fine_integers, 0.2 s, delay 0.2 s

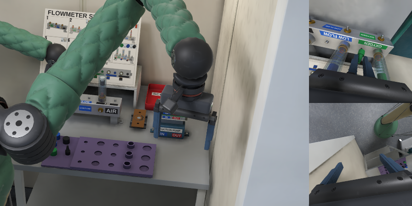R 78 -649 564, 0 0 -100, 0 100 0, 110. L 797 -2 146, 39 8 -92, -20 98 0, 15. Base. Camera -871 -811 1272, 82 20 -54, 28 -96 7
7762,-64884,56422,7,-31410,-35,11000,79742,-177,14632,-2787,27172,522,1523,0,0,0

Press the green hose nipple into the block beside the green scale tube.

7931,-64928,56421,6,-31405,-33,11000,79938,-146,13498,-2855,27192,491,0,-3,2,-1
